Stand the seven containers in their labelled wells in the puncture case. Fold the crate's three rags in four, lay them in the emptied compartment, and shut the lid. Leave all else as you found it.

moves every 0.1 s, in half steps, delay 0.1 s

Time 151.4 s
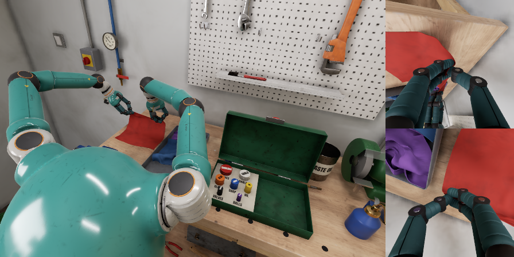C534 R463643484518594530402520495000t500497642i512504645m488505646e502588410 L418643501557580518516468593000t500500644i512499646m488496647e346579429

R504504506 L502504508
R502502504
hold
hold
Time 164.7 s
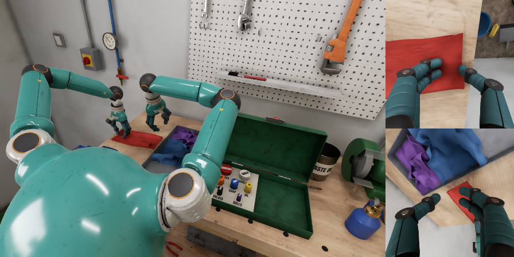C534 R468627447511595529424527441033t500474646i512525647m488524647e530575401 L410662476498600501410498543029t500524645i512478647m488478647e359572433

hold
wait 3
Lt500498500i500502500m500502500
L500502500t500495499i500504499m500505499
L500504500t500487496i500511497m500511497
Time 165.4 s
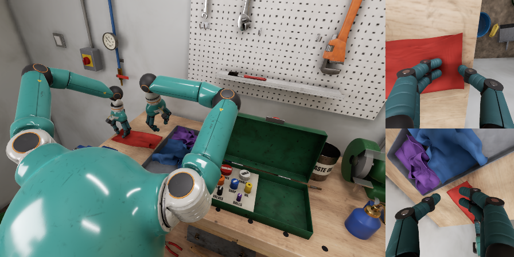C534 R468627448511595529424527441033t500474646i512525647m488524647e530575401 L410662476498600501409498542028t500523645i512478647m488478647e358572433

Lt500480492i500516494m500516494
L498504502t500485494i500512496m500512496
L500504502t500496499i500505499m500505499
L500506500t500504503i500499502m500499502
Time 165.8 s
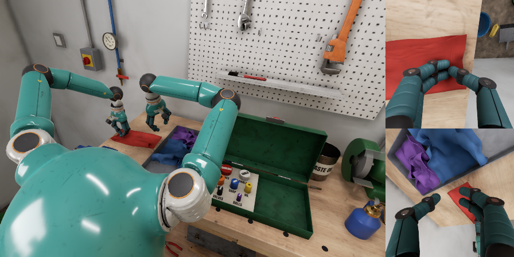C534 R468627448511595529424527441033t500474646i512525647m488524647e530575401 L410663476498600501409498542000t500506639i512492642m488491642e359573433

L500506500t500513506i500490504m500491504
Lt500514505i500487504m500487504
L500500500t500514504i500485504m500485504
Lt500512503i500485504m500485504
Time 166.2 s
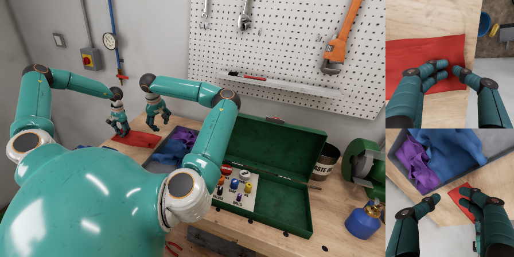C534 R468627447511595529424527441033t500474646i512525647m488524647e530575401 L410663476498600501409498542009t500514643i512488644m488488644e359573433

Lt500512503i500487503m500487503
Lt500509502i500489503m500489503
hold
Lt500498500
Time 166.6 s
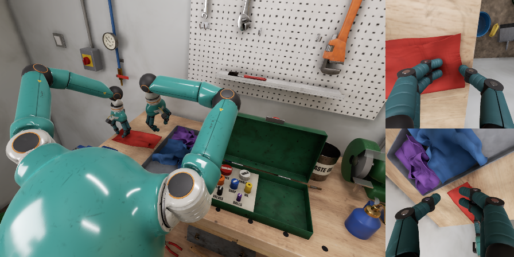C534 R468627447511595529424527441033t500474646i512525647m488524647e530575401 L410662476499600501409498542031t500526646i512479646m488478646e358573433

Lt500495499
Lt500495499
Li500495502m500495501
L500506498
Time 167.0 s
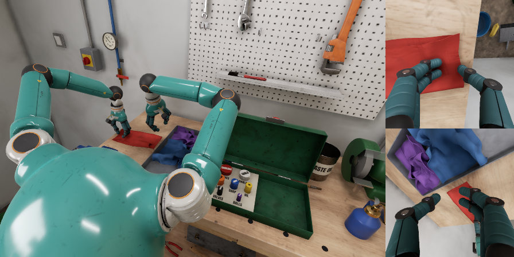C534 R468627447511595529424527441033t500474646i512525647m488524647e530575401 L410662476499600501409498542027t500522646i512478647m488477647e358573433

Li500496502m500496501
Lm500498501
Li500497502
Lm500499501
Li500497501m500500501
L500506500i500497501
Lm500501501
Lt500499500i500501500m500502500
Lt500490497i500509497m500509497
Lt500482494i500515495m500515495
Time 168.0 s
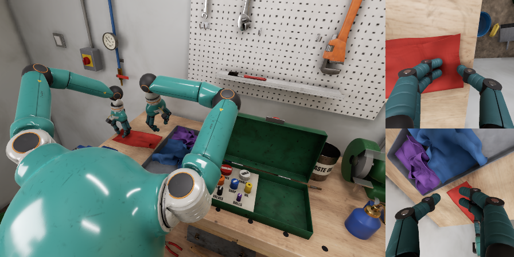C534 R468627447511595529424527441033t500474646i512525647m488524647e530575401 L410662476499600501410498543025t500521645i512479647m488478647e358573433

Lt500480491i500518493m500517493
Lt500487494i500512496m500512496
L500502498t500497500i500504500m500505500
L500506498t500500501i500501501m500501501
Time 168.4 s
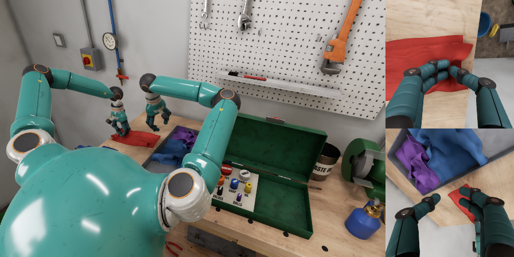C534 R468627448511595529424527441033t500474646i512525647m488524647e530575401 L410663476498600501409498542000t500507641i512491643m488491643e359573433

L500508500t500502502i500500501m500499501
L498508500t500502502i500499501
Lt500503502i500498502m500497502
Lt500503502
Lt500505502i500496502m500497502
L498508500t500505503i500495502m500496502
Lt500506503i500494503m500495503
L498506500t500505502i500496502m500496502
Lt500496499i500503500m500503500
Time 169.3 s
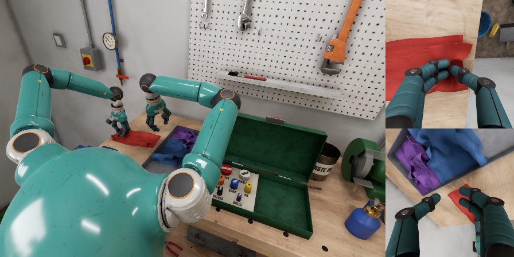C534 R468627447511595529424527441033t500474646i512525647m488524647e530575401 L410663476498600501410498543001t500509643i512492644m488491645e359573433

Lt500488494i500509496m500509496
Lt500483492i500513495m500513495
L498506500i500512495m500512495
hold
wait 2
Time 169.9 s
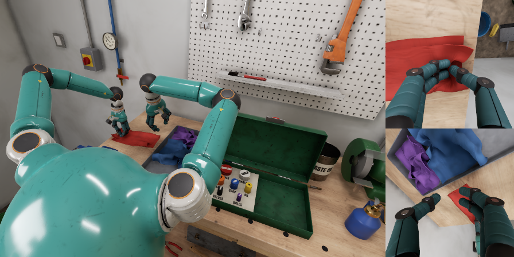C534 R468627447511595529424527441033t500474646i512525647m488524647e530575401 L410663476498600501410498543000t500508643i512493645m488492645e359573433

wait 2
L500504500
L500500500
L502494500m500512495
L502488500
L504480500t500484492
L508474500m500512495
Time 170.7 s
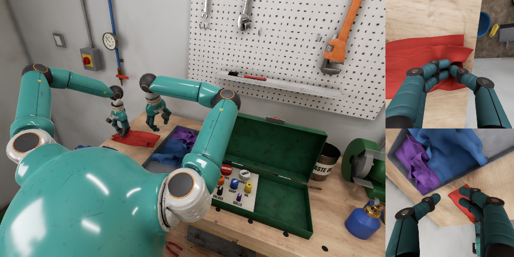C534 R468627448511595529424527441033t500474646i512525647m488524647e530575401 L410661476498600501410498543000t500508643i512493645m488493645e359572433

R500500500 L510474500
L508476498i500513494
L508478498
L506484500
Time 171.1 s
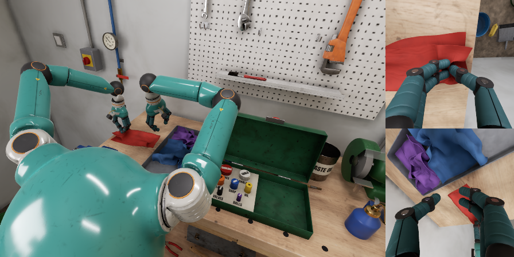C534 R468627448511595529424527441033t500474646i512525647m488524647e530575401 L412655476498600501410498543000t500507643i512493645m488493645e359570432

L504490500
L502494500
hold
hold
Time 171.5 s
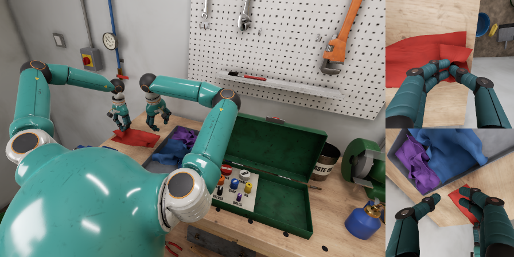C534 R468627448511595529424527441033t500474646i512525647m488524647e530575401 L413653476498600501410498543000t500507643i512493645m488493645e359569432

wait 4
R500502502500502500500 L500502500
R498502504498506502500 L498504500
R496504508496510504500 L496506500
R496506514496516506500 L494508500
